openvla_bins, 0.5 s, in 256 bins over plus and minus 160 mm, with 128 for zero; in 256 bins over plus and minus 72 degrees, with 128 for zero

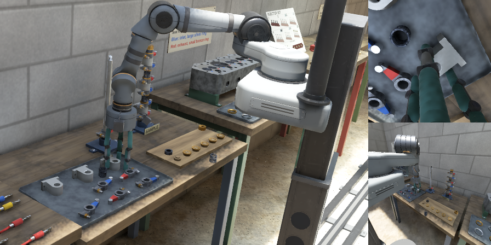R -229 138 1696, -13 92 37, -86 -29 43, 56. Base. Camera 812, 12 -92 -37

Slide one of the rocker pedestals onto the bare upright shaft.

128 128 128 128 128 128 79 128 128 128
